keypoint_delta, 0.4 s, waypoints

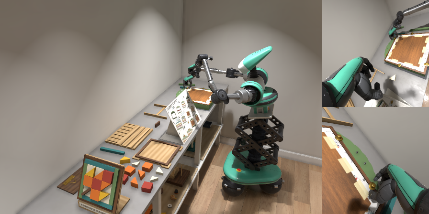R 267 1019 2582, -1 100 -1, -100 -1 2, 19, tips 15 22 124, 15 69 125, 6 44 73, -10 42 64, -22 40 59. L 277 740 2106, 0 100 0, 51 0 -86, 21, tips 17 -21 106, 17 -71 107, 6 -44 73, -10 -40 65, -21 -40 59. Base. Camera 1089, 0 43 90, 100 0 0

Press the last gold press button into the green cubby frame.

R500508502495500500505500500t500503500i499502501m500500501r500500500l500499501 L499501502498501503503501495t500499500i500500500m500500500r500500501l500500500 B500500500
